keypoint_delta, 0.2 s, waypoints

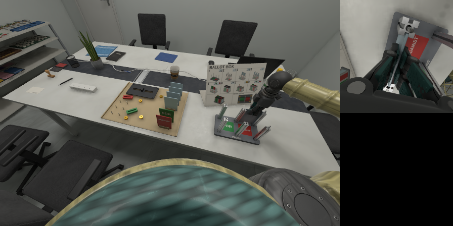R 506 578 473, 0 100 0, -27 0 -96, 3. Base. Head -15 51. Camera 712, 0 78 63, 100 0 0

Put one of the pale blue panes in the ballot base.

R500508500498499496501499505 B500500500 E500500
